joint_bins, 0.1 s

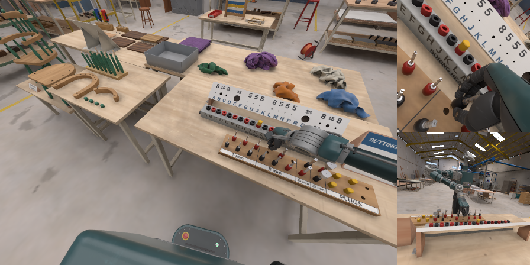R joints 88 66 -111 114 42 -49 68, 529 -238 74, 1 -1 -100, 100 3 1, 12, tips 15 31 124, 24 58 125, 6 57 125, -10 41 57, -21 41 52. Torso joints 737. Base. Camera 126 11 611, 60 13 -79, 22 -98 0

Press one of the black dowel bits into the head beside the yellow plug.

130 119 132 118 136 122 129 0 128 129 127 128 128 128 128 127 127 128 128 128 128 128 128 128 128 128 128
